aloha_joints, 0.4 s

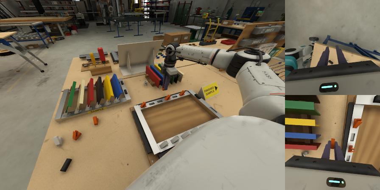R joints 92 66 -96 76 -89 86 118, 493 -486 62, 0 0 -100, -95 31 0, 15. L joints 118 72 -106 113 102 -97 -36, 391 350 168, 0 0 -100, 97 22 0, 29. Torso joints 363. Base. Head -34 43. Camera 138 -47 487, 60 -41 -68, -57 -82 0
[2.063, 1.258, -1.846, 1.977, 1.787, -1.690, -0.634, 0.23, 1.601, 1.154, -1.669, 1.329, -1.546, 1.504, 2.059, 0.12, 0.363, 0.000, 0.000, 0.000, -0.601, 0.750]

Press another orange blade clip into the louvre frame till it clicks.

[2.063, 1.258, -1.846, 1.978, 1.787, -1.690, -0.633, 0.23, 1.613, 1.184, -1.634, 1.365, -1.551, 1.551, 1.478, 0.00, 0.363, 0.000, 0.000, 0.000, -0.599, 0.750]
